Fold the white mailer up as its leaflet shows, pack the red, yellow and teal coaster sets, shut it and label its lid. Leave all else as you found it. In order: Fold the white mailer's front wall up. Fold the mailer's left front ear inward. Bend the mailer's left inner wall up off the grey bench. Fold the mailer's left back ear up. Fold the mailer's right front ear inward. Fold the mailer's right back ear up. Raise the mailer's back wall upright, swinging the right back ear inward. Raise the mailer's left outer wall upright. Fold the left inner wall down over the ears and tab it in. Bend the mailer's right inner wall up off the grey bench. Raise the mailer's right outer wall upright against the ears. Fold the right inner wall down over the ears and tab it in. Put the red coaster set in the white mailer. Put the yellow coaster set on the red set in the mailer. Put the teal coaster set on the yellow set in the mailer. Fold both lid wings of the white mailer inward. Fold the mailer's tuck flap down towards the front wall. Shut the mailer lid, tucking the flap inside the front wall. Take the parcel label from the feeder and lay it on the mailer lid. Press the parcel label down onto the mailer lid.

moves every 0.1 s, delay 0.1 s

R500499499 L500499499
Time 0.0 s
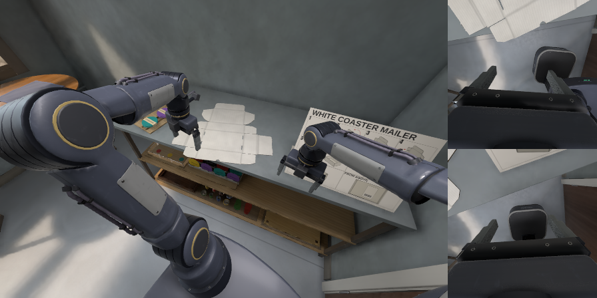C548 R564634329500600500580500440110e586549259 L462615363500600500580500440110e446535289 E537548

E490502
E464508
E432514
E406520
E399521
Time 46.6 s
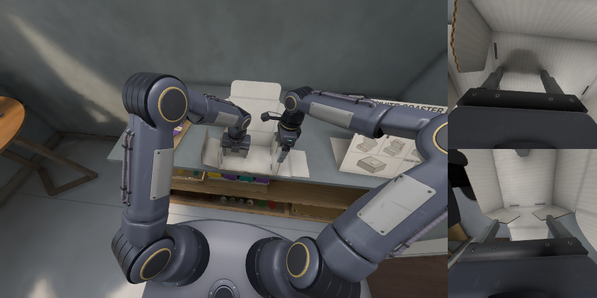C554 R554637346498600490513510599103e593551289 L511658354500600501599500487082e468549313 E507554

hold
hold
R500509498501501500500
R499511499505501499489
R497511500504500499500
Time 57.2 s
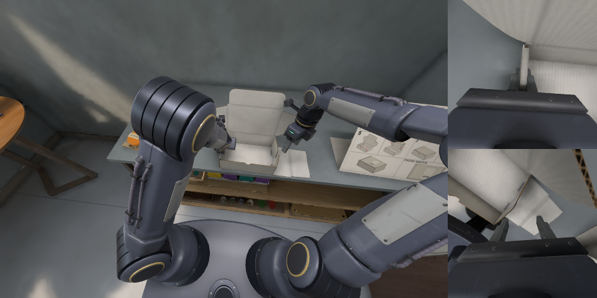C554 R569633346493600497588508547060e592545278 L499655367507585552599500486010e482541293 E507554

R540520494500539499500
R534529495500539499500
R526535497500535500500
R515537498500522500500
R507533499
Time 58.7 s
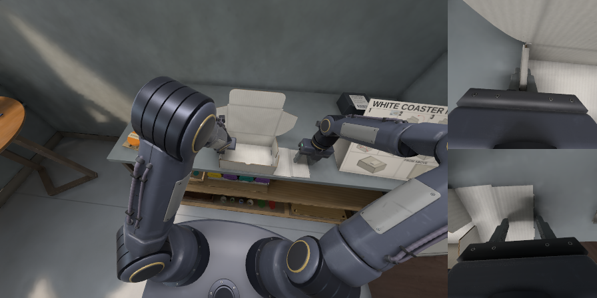C554 R585657343493600501599507486060e596550282 L499655367507585552599500486010e482541293 E507554

R493503501
R492500501
R493499501
R495495501500500501500
R495491501501500503500
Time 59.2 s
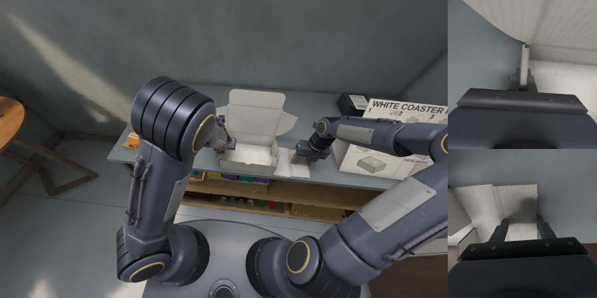C554 R583657344493600501599507486062e595549283 L499655367507585552599500486010e482541293 E507554

R494485501501500505500
R491480501501500507500
R486475502501500508500
R481473503501500508500
R474474504501500507500e499495491
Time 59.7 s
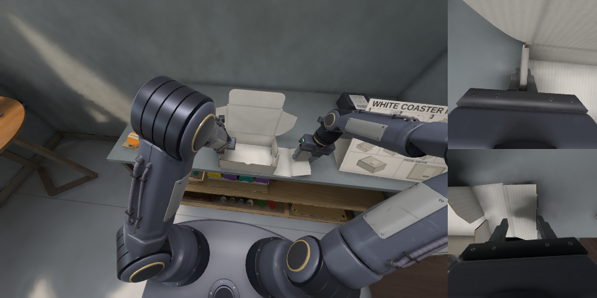C554 R581648344485599502598515485062e595547278 L499655367507585552599500486010e481541293 E507554

R468478505501500506500
R463486505
R460494506
R460504506500499502500
R464513505
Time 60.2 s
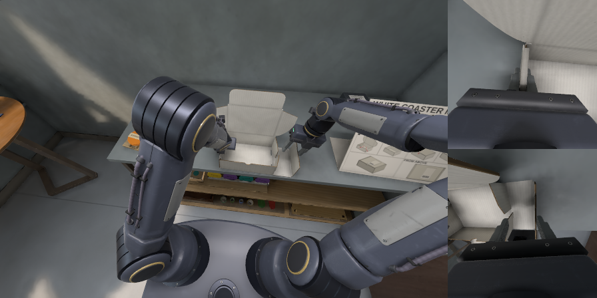C554 R564639347481598503597519486060e592545278 L499655367507585552599500486010e482541293 E507554

R471520504
R479525503
R485524503
R489520502
R494514501500500500500
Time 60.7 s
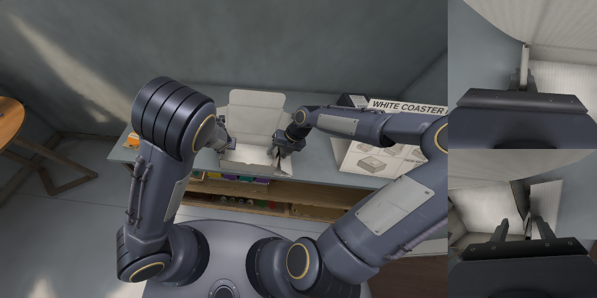C554 R554649348480598503597520486060e590548285 L499655367507585552599500486010e482541293 E507554

R498507500500500499500
R506494499
R514483498
R524476497
R530477495
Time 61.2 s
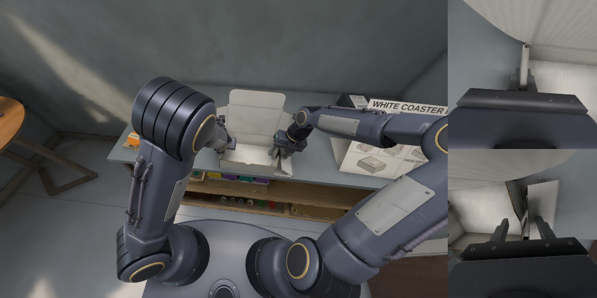C554 R558645347481598503597520486060e591547283 L499655367507585552599500486010e482541293 E507554

R533487495500500498500
R530500496499500494508
R516517498498500492500
R501527500499500492500e500508517
R497521500
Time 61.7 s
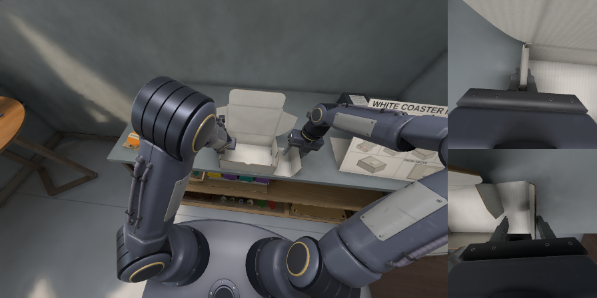C554 R569648345490599502598510486061e592547282 L499655367507585552599500486010e482541293 E507554

R498508501500500498500
hold
hold
hold
hold
R496510499
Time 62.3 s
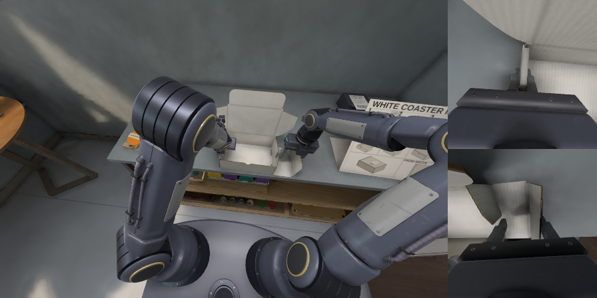C554 R569650346491600502599509486068e592548283 L499655367507585552599500486010e482541293 E507554

R493520499500501500500
R490520500
R488512502
R489506502
R491502501
